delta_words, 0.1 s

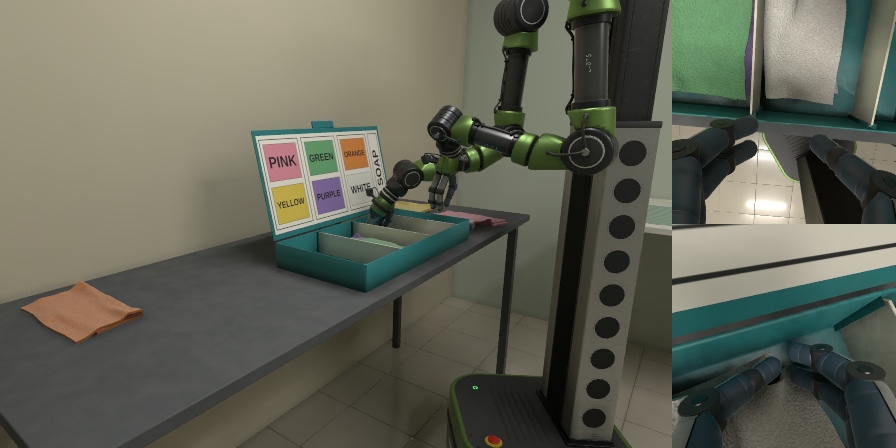R 128 376 1482, -16 81 56, 79 -23 57, 5, tips 0 -11 144, 12 11 145, -12 12 144. L 304 246 1282, -12 99 7, 63 2 78, 44, tips 0 31 145, 12 -30 146, -12 -30 146. Base. Camera 399, 0 23 97, 100 0 0

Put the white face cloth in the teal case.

R right 9 down 2 away 10 tipaway 1 cw 1 tipright 1 open 9t500494503i500503501m500504503 L right 0 open 1t500500500i500499500m500500500 B500500500
